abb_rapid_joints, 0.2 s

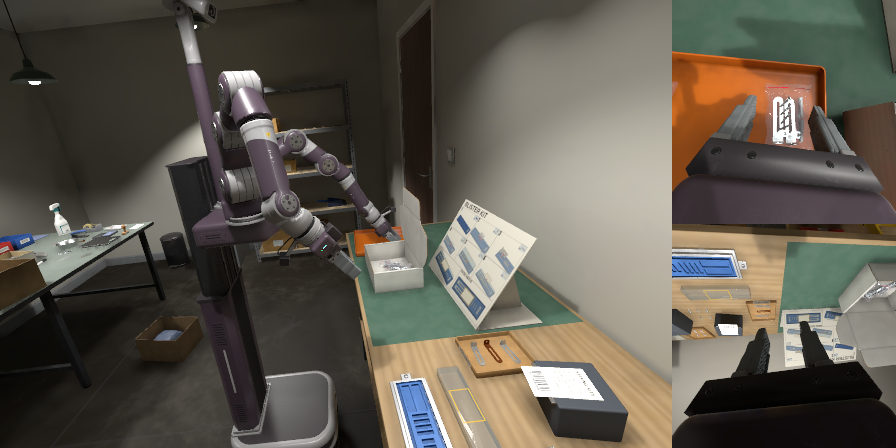R joints 61 16 34 107 -105 -38 37, 350 -440 275, 60 16 -79, -25 97 0, 44. L joints 11 61 60 32 127 16 35, 606 248 32, 63 -10 -77, -16 -99 0, 74. Torso joints 890. Base. Camera 332 -1122 618, 0 95 -32, 99 -3 -11
T_ROB_R: MoveAbsJ [61.4,16.3,34.5,106.8,-105.1,-38.3,36.5], vmax, fine, tool0;
T_ROB_R: g_MoveTo 43.5;
T_ROB_L: MoveAbsJ [11.5,60.6,59.9,32.0,127.4,16.4,34.9], vmax, fine, tool0;
T_ROB_L: g_MoveTo 73.9;
Set_torso [889.6];
Set_base [0.0,0.0,0.0];

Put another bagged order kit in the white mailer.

T_ROB_R: MoveAbsJ [61.4,16.4,34.5,106.8,-105.1,-38.3,36.6], vmax, fine, tool0;
T_ROB_L: MoveAbsJ [11.4,62.1,59.7,30.7,127.9,16.4,34.5], vmax, fine, tool0;
